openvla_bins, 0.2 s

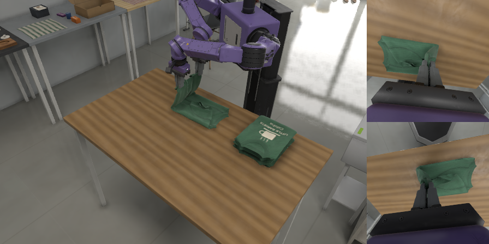R 81 -259 1484, -4 77 64, 76 44 -48, 8. L -18 -183 1398, 2 72 70, -76 -45 48, 8. Base. Camera 941, -2 -76 -65

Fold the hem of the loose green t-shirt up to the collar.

128 128 128 128 129 129 12 128 128 128 128 128 128 19 128 128 128
